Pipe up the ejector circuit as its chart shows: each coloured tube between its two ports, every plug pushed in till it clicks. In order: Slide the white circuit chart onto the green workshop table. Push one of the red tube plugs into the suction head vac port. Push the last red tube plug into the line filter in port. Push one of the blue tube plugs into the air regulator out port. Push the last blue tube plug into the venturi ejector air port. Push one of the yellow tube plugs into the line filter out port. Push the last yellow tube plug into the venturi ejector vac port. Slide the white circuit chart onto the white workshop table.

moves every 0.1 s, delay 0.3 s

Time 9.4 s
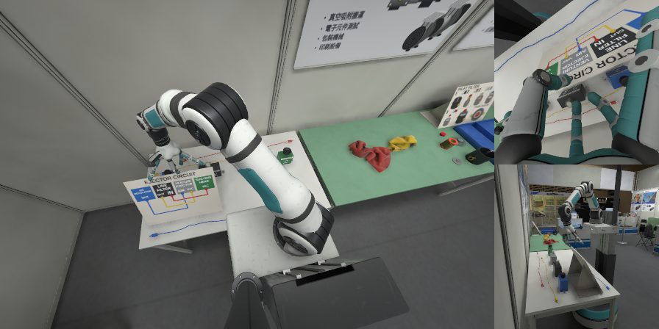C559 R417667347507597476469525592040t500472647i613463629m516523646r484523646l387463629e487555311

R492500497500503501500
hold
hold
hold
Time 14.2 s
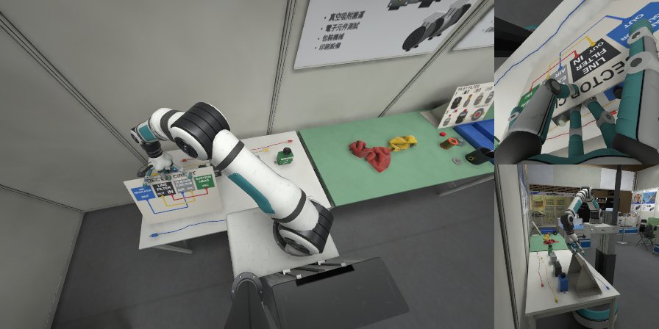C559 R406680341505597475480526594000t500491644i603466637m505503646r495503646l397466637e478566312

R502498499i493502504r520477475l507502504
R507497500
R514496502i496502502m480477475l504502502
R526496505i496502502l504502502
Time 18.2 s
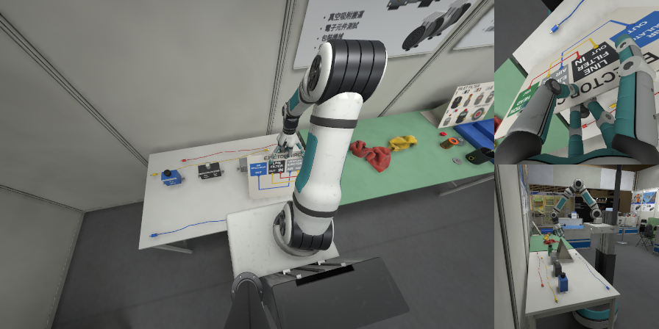C559 R554679373505597475480526595000t500491644i589471645m505503646r495503646l411471645e544541322

R539499507
R540498508
R540499507
R539499507
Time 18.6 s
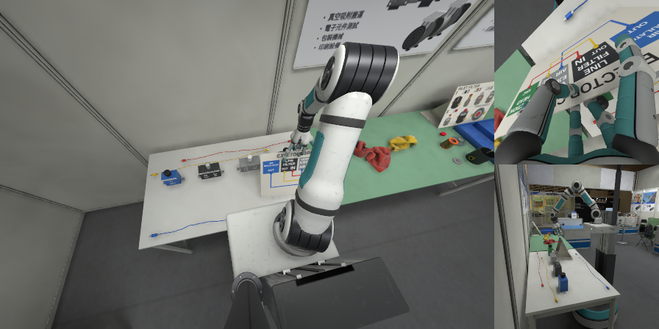C559 R571679376505597475480526595000t500491644i589471645m505503646r495503646l411471645e552543325

R539499507
R539498508
R539499507
R539499507t500523483m480475472r523478473
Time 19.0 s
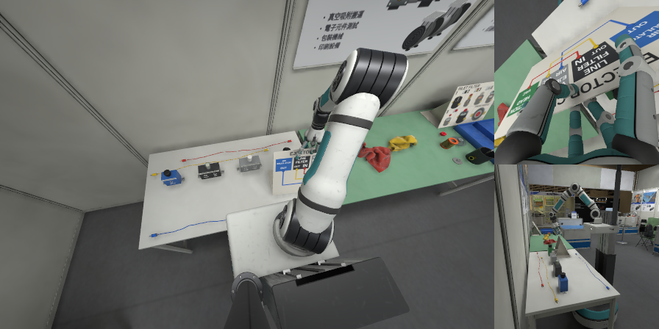C559 R589679380505597475480526595000t500491644i589471645m505503646r495503646l411471645e560547327

R538498507
R538498507
R539499507
R539499508
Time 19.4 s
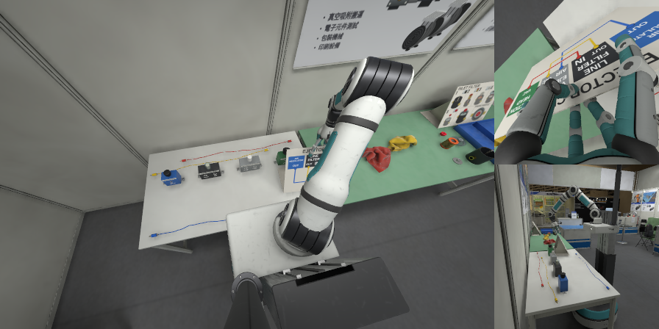C559 R606679384505597475480526595000t500490644i589471645m505503646r495503646l411471645e568552329

R538499507
R538499507
R538498507
R537498507
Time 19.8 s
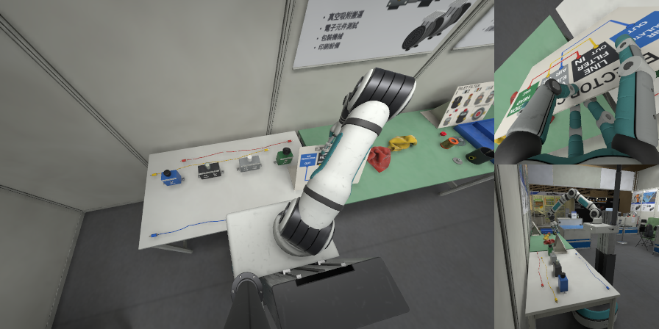C559 R624679388505597475480526595000t500490644i589471645m505503646r495502646l411471645e576559332

R534499506
R524500504
R513501501
hold
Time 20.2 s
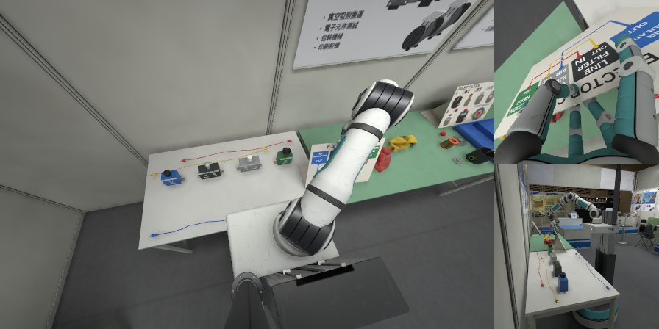C559 R641679391505597475480526595000t500490644i589471645m505503646r495502646l411471645e584569334

R500499499
hold
hold
hold
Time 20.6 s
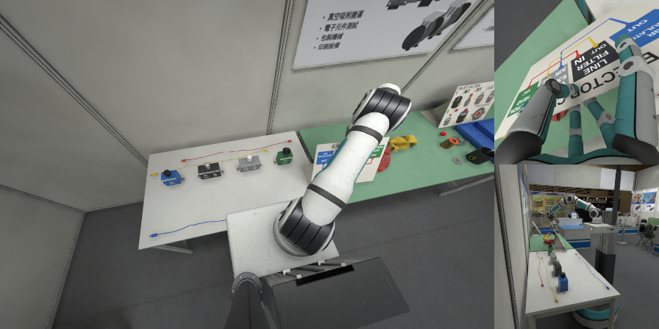C559 R646680392505597475480526595000t500490644i589471645m505503646r495503646l411471645e587574335

hold
R498499498
R497499498
hold
Rt499523484m480475471
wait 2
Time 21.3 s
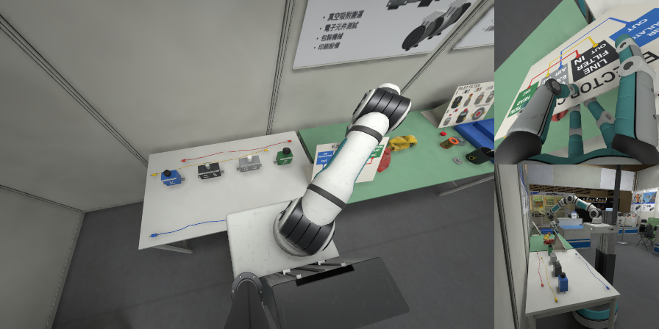C559 R646680392505597475480526595000t500490644i589471645m505503646r495503646l411471645e587574335

Rt500513492m488485486r514486487
Rt500501499m499498499r502499499
Rt500499500m500500499r500501500
Rm500500499r500500499
Rt500499500r500500499
Rm500500499
Rt500496499m502502499r498502499
Rt500489500i511496494m506510499r495509499l489496494
Rt500486502i515495491m509515499r493513500l485495491
Rt500486502i515495490m508515500r493514501l482494488
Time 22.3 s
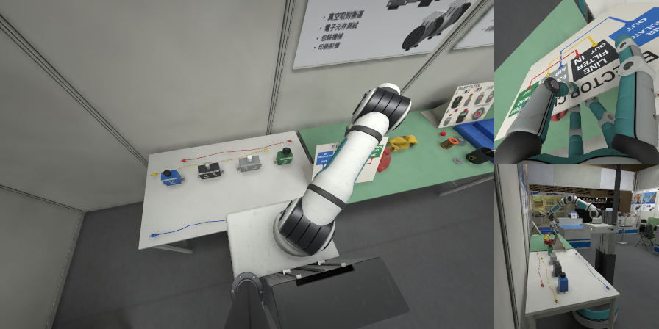C559 R646680392505597475480526595004t500488645i589471645m507506647r493505647l411471645e587574335

Rt500490501i512496491m505510501r494511501l488496491
Rt500496500i510497492l491497493
Rm501501501
Rt500502501l497499497
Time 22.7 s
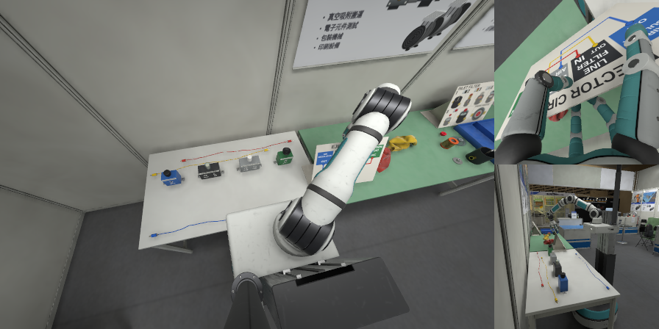C559 R646680392505597475480526595031t500474646i602467638m514518645r487516646l397467637e587574335

hold
Rt500502500
hold
R499495499
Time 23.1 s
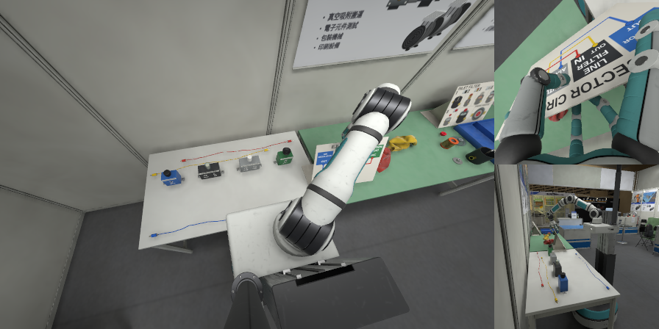C559 R646680392505597475480526595042t500470646i612464630m517523647r483523647l388464630e587574335

R498489501
R497482504
R496474507
R490476512501499499500t500503500m498497500r502497500
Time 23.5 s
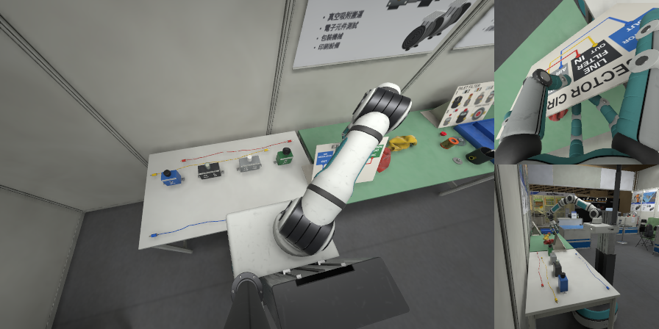C559 R646679392505597475480526595040t500472646i612464630m517523647r483523647l388464629e587573335

R478489520502499499500t500504500m497496500r503496500
R468502526503498499500t500504500m497496500r503496500
R463509530505498498500t500505500m497497500r503496500
R461512530506498498500t500507497i499500501m496495497r504494497l501500501
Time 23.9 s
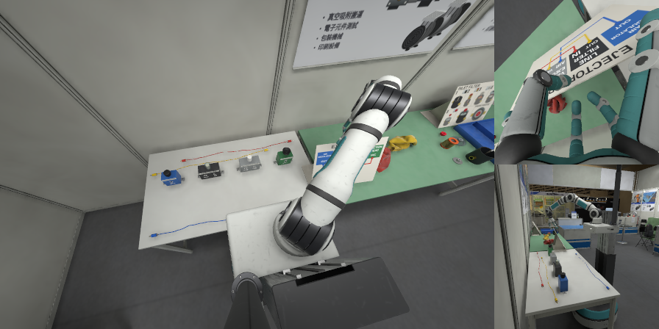C559 R642670398506597476480525595037t500474646i612464630m516521647r484522647l388464629e585570335

R460513530505497499500t500500501i501499499m499499500r501499500l499500500
R460513530505497499500t500502499m498497499r502497499
R461513531506498498500t500511494i497501503m494491495r507492495l504501503
R461513530506498498500t500500501i500500499m501501501r500501501l500499500
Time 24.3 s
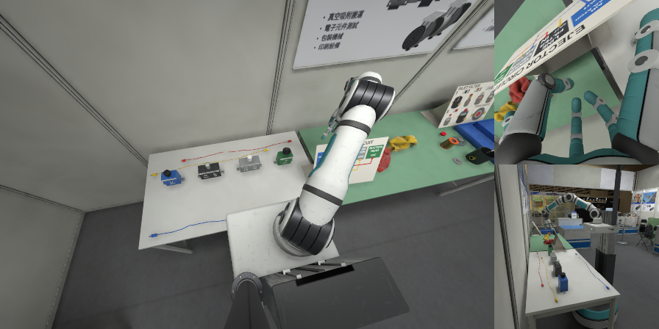C559 R626675411509598483477519595024t500480645i612464630m512516645r488516646l388463629e577570339

R461513530505497499500l497499497
R461513530505497499500t500493504r496505503l496499496
R461514531506498498500i502499498
R463516529506498498500i502499498l497499497
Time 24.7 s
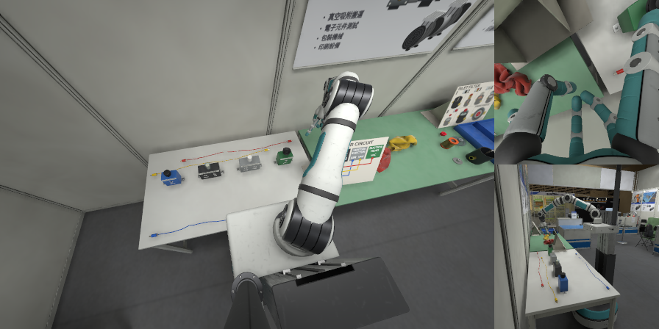C559 R609681426512599491474512596017t500483645i611464631m510513645r491513645l391464632e569573345

R466520527506497499500
R472527522505497499500i504499496
R480532514504498499500l498499498
R489531507504499499500
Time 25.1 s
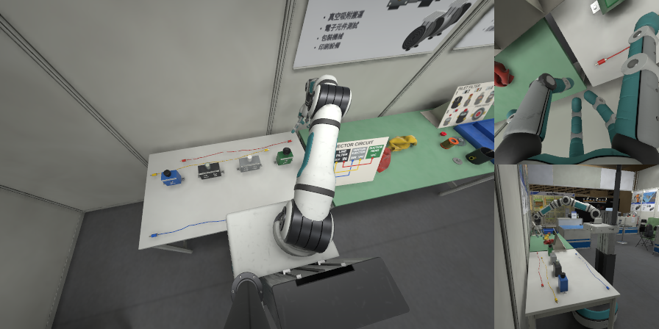C559 R592689440515599499471506595026t500479647i609464633m512517647r488517647l389464631e561580351

R496523502503499500500l499500499
R499514499
R500505499501500500500
hold
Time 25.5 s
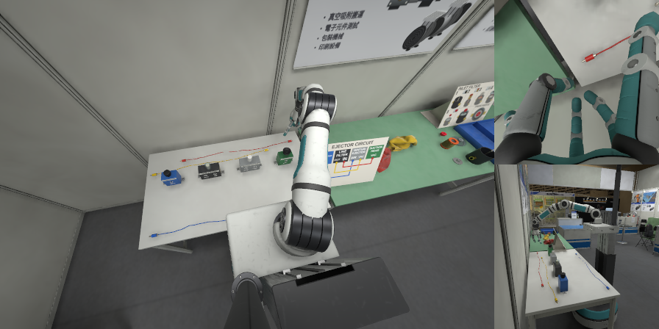C559 R585702446517598504468501595026t500479647i609464632m513517647r488517647l388463629e557590355

R500499498l498499498
hold
R500501499
R500507499
R500517499
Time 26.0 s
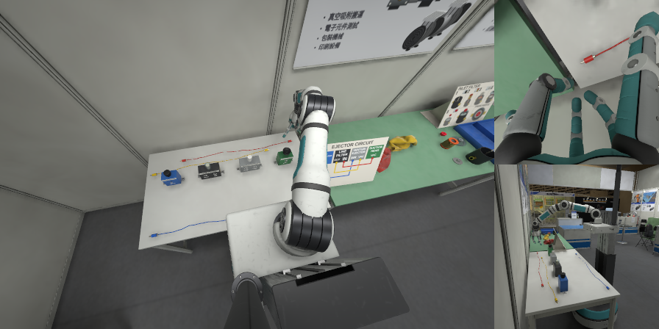C559 R585705446517598505468500595026t500479647i609464632m513517647r488517647l389464631e557592356

R500529499
R500535499
R500537499
R500532498
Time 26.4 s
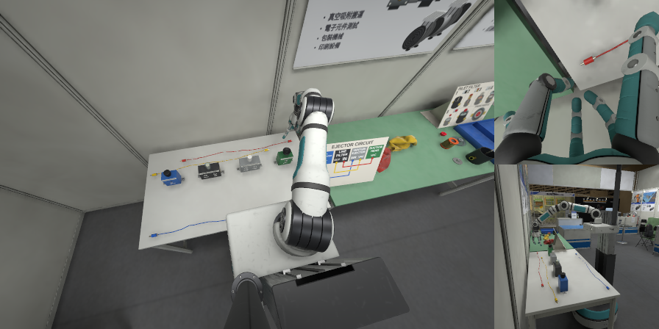C559 R585709446516599505468501595026t500479647i609464632m513517647r488517647l387463629e557595357

R500523498
R500512499
R500504499
hold
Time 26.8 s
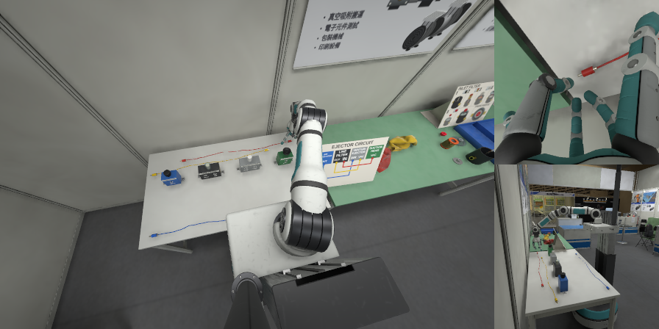C559 R585725446516599505468501595026t500479647i609464632m513517647r488517647l387463629e558608358

hold
R493504498
R487509497500501500500
R485511496500502500500
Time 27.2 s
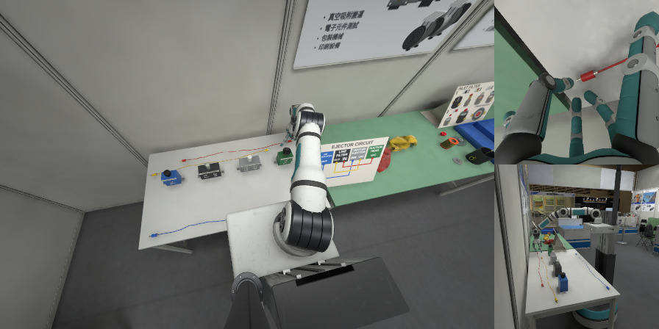C559 R585729446517598505468500595026t500479647i609464632m513517647r488517647l387463629e558611359

R486512496
R490512497
R495512498
R499511498
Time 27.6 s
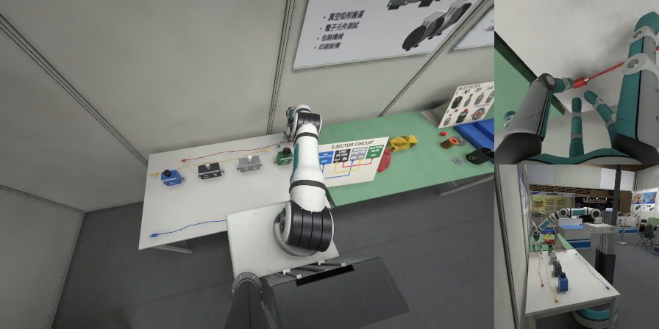C559 R580733445517598505470500595026t500479647i609464632m513517647r488517647l387463629e556612359

R500509499
R500505499i502500498
R500504498500501500500i503500498
hold
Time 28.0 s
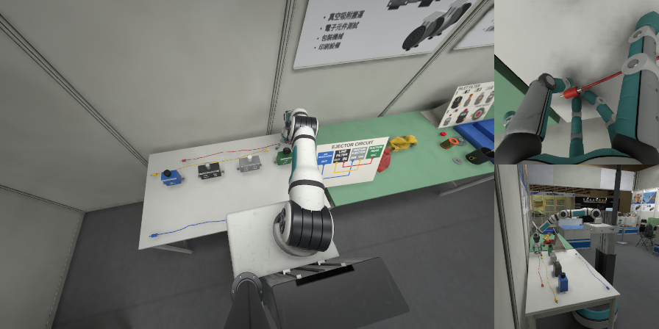C559 R578738445517598505469500595026t500479647i610464632m512516646r488517647l387463629e554617359

hold
R501503497i503500497m502503502
R501502497t500502500i502500498m501502502r501498500
Rt500505500i501500499m499498502r503496500
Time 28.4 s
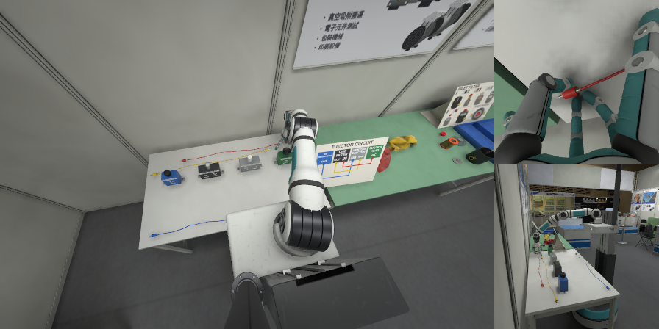C559 R578738445516599505470500595025t500479647i612463630m511515645r488517647l387463629e554618360

R501502498t500505500m499498501r503496500
Rt500505500i499500501m498498501r503495500
Rt500505500m498497501r503495500
Rt500501500r501499499
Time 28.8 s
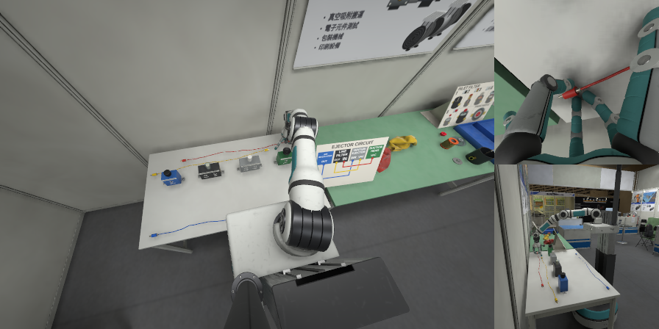C559 R578738445516599505470500595020t500482647i614463628m510514646r489515647l387463629e554618360

R501502498t500499500m498497501
Rt500508496m498497498r505493496l501500501
Rt500521487i495501504m492489491r512483489l503501503
Rt500531477i494502505m486481483r517476482l506502505
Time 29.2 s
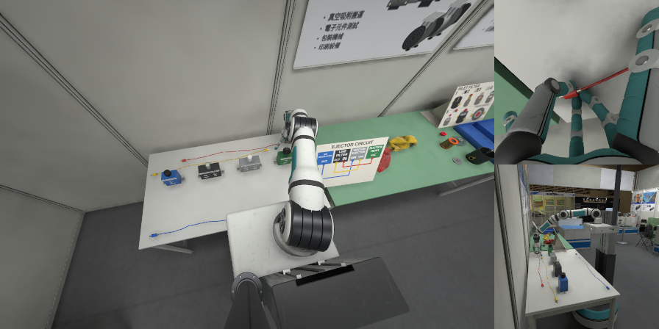C559 R578738445516599505470500595014t500485647i613463629m508511646r491513648l387463629e554618360

Rt500532474i494502505m485478480r517474478l508503507
Rt500531475i494502505m485478480r517474477
Rl506502505
Rt500530476i494502505l506502505
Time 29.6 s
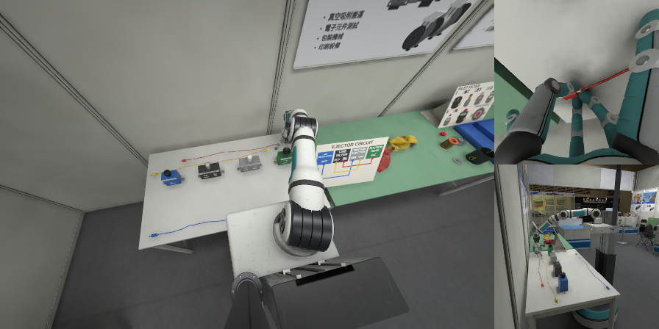C559 R578738445516599505470500595009t500488646i611464630m506510645r493512647l391464633e554618360

Rl506502504
R501500498l503501502
R501493498500499499500
R501484499499497498500
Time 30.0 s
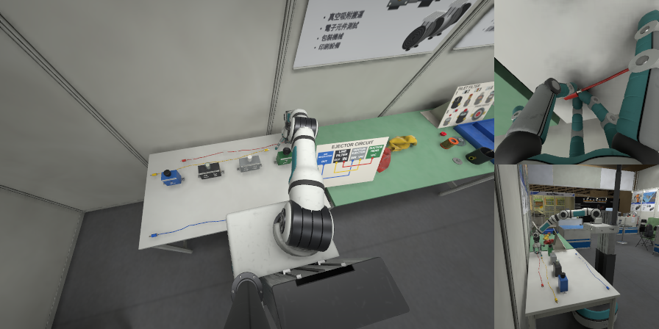C559 R578738445516599505470500595009t500488645i611464631m506510645r493512647l398467639e554618359

R500468500497494498500t500528478i494502505m486479482r516475479
R500454499496492498500t500523483i494502504m489483486r513479484l498499499
R500446498495491497500i494502504
R499445497495491497500t500526481i493502504m487481484r515477482l497499498
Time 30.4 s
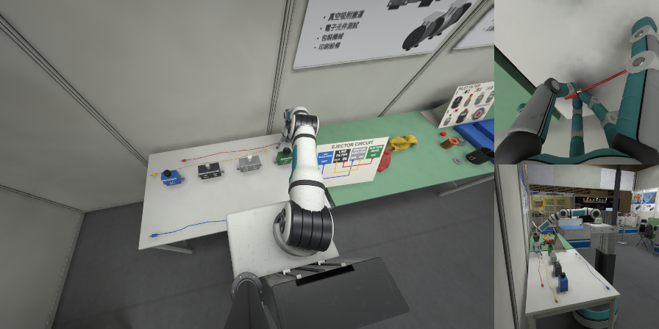C559 R578734445517598504467502594009t500488645i606466635m506510645r494512647l403469642e554615359

R495449492494489496500t500529477i493502504m485479481r516475478
R491455485493486494500t500530476i493502504m485478480r517474477
R486466478493484492500i494502503
R483478473493484491500i494502503
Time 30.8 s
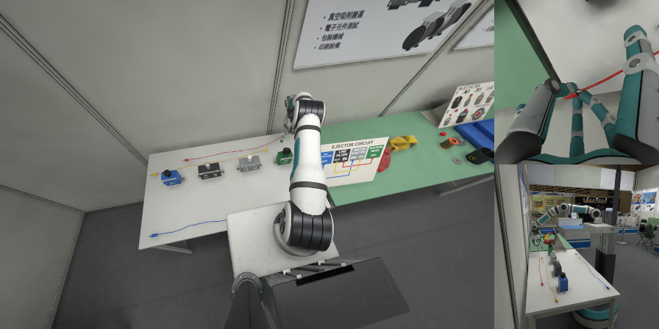C559 R577711444521598500454510588009t500488645i598468640m506510645r494512647l401468641e553598358

R480489469494485491500
R479495467494485491500
R479498466494485491500t500526481i498501501m487481484r514477482l501500500
R480499466494484491500t500522485m490484487r512480485
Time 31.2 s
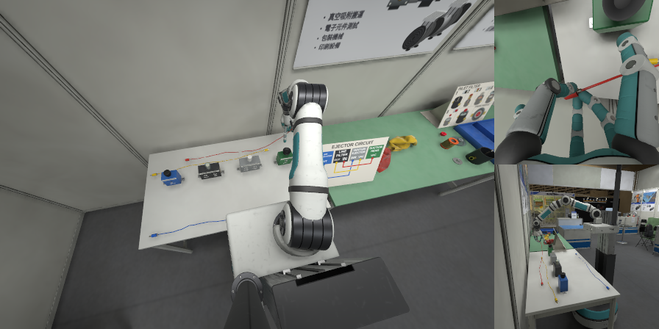C559 R571698434533594497437525573009t500488645i590471644m506510645r494512647l401467640e546581354

R480499465494484491500
R479500465495485492500l503501502
R481500466495485492500i501500500l505502503
R484500466495485491500
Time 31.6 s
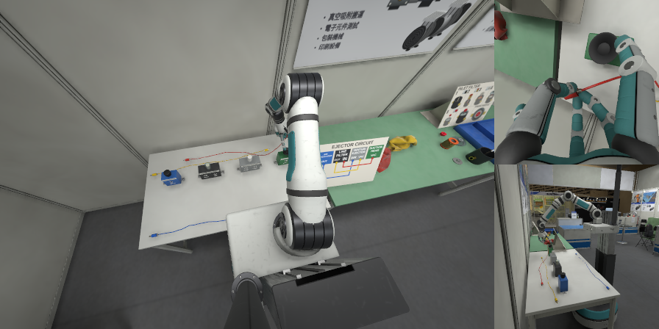C559 R563697419547588499425540553009t500488645i588472645m506510645r494512647l402468641e538570349

R489500466496485490500
R494500466496484490500
R501499468497484491500l502501501
R508500469499485490500
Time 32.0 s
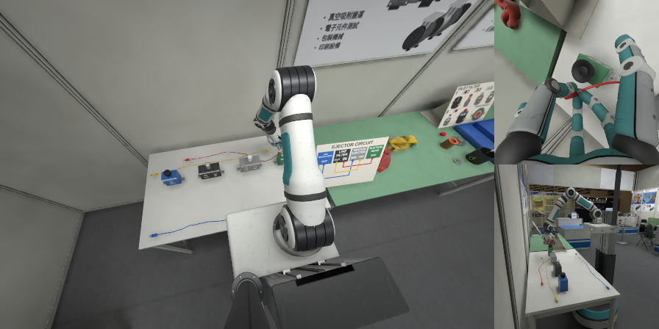C559 R555697404558581506422554532009t500488645i589472645m506510645r494512647l406469643e529563344

R516501469500485490500
R522502470500484490500
R525505473501484490500
R524510476502485490500
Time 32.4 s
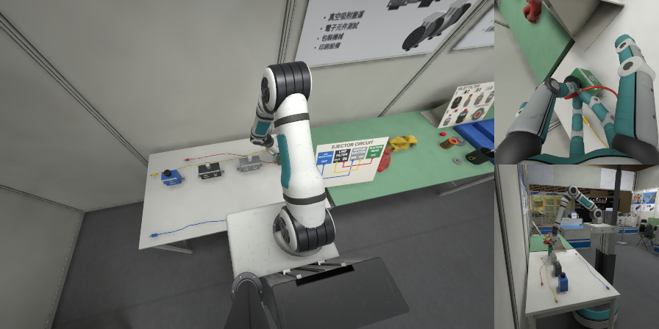C559 R557697391567572519426566511009t500488645i589472645m506510645r494512647l408470644e524559340

R520518481503485491500t500524483m489483486r513479484l502500500
R515525485503486492500
R509530490502488493500t500527480m487481484r515477481l502501501
R505531494502490494500t500529477m485479481r516475478
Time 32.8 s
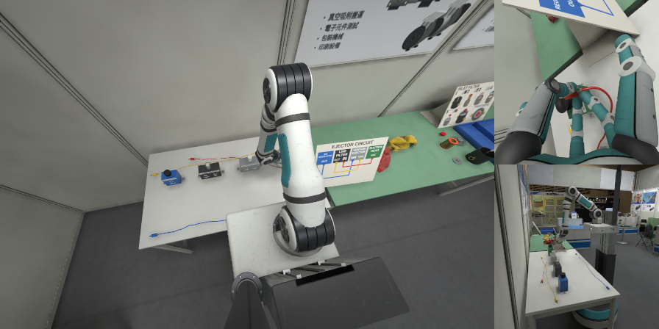C559 R567701380570561536436577495009t500488645i589472645m506510645r494512647l408470644e525560342

R503526497502492496500t500526480i499500500m487481484r515477481
R502519498502495498500t500529478m486479482r516475479
R501509498t500524483m488482486r514478483l502500500
Rt500522485m489484487r512480485l501500500
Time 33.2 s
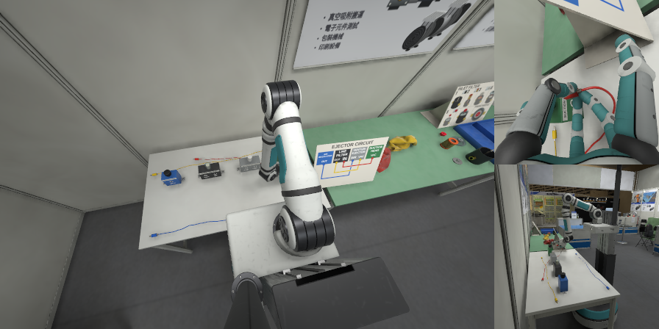C559 R570714377569553550446583487009t500488645i589472645m506510645r494512647l411471645e526577352

R500500499500499500500
Rl499500500
hold
hold
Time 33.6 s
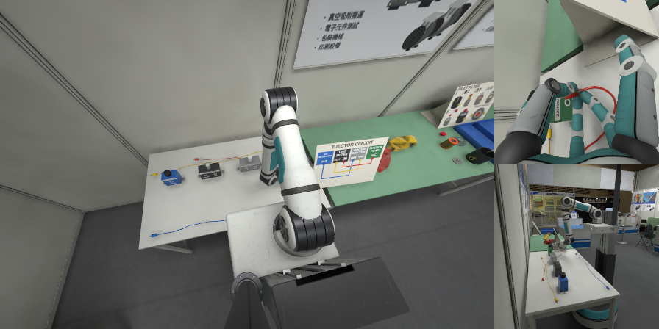C559 R570717377567551553447584487009t500488645i588472645m506510645r494512647l412471646e526584355

hold
R502499499
R503499500
hold
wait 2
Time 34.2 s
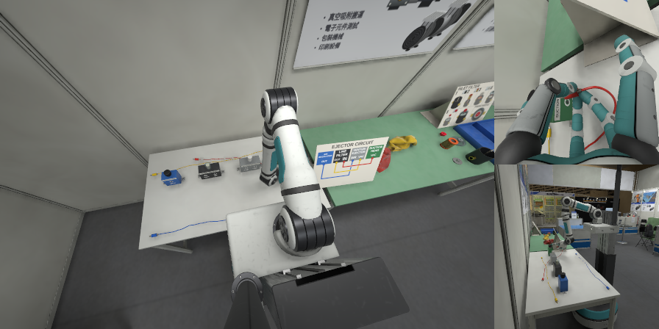C559 R570717377567551554447584487009t500488645i588472645m506510645r494512647l411471645e526584355

R497503502
R493507505
R488513509499499499500
R486518512t500524483i501499500m489483486r513479484
R490522509498499499500t500527480m487481484r515477481
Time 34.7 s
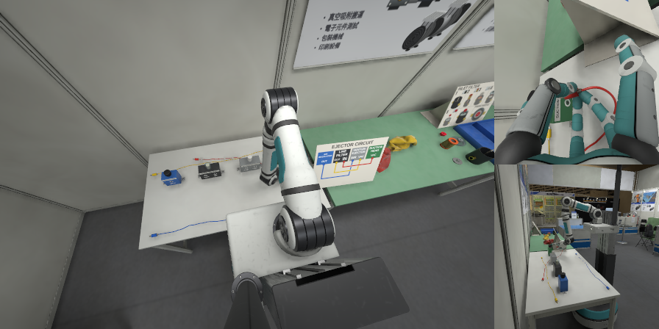C559 R570718378567551554447584487009t500488645i588472645m506510645r494512647l411471645e526585355

R496523506496499499500t500529477m485479481r516474478
R501520505492501498500t500530476m485478480r517473477
R505517506486503497500l500523506
R505513506481504495500l500522507
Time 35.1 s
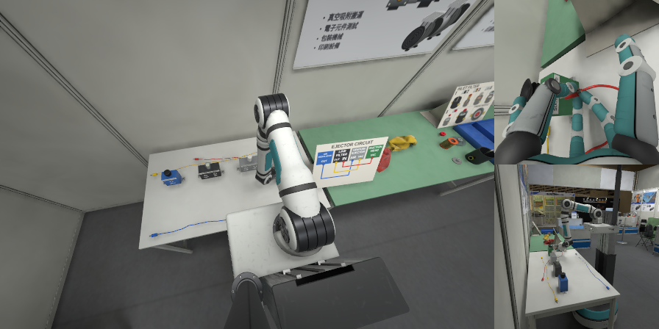C559 R565724382568549555448584489009t500488645i589471645m506510645r494512647l413452641e521592357

R505511507478504494500l500522507
R503510507479503495500l500521507
R505507504484504496500
R503500500l505508504
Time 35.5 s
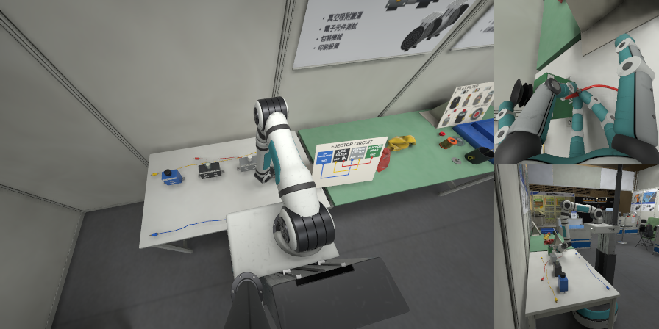C558 R566727385571550549447584489009t500488645i589471645m506510645r494512647l398446631e521594359

R503501498496499499500l504508505
R503502497501498500500
R504504497503497500500
R503503497503497500500
